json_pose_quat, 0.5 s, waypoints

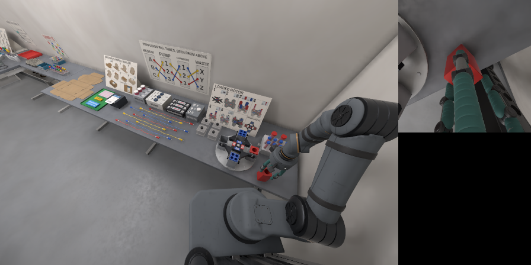R 281 -241 897, 0 0 -100, -23 -97 0, 59. Base. Camera 14 166 1632, 61 -3 -79, -5 -100 0
{"arm": {"position": [0.281, -0.241, 0.897], "rotation": [0.000, 0.993, -0.117, -0.001], "gripper": 0.059}, "base": [0.000, 0.000, 0.000]}

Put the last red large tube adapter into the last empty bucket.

{"arm": {"position": [0.281, -0.241, 0.917], "gripper": 0.051}}
